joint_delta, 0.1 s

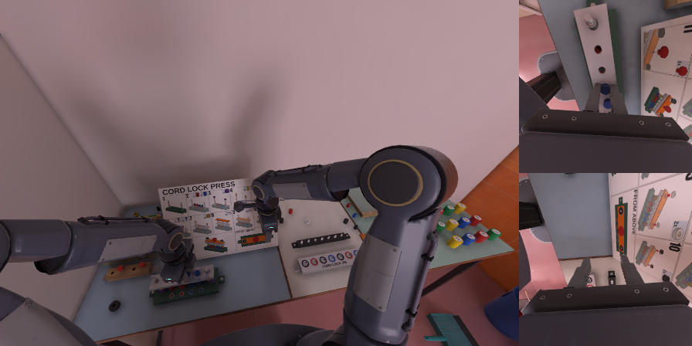R joints -20 28 0 107 -23 55 -55, 419 -105 156, 0 0 -100, 100 0 0, 52. L joints -12 23 -2 126 -31 39 111, 349 170 98, 0 0 -100, 97 -26 0, 16. Torso joints 493. Base. Camera 56 -15 735, 76 -14 -64, -18 -98 0

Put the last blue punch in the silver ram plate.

L501501500500500499499512 B500500500
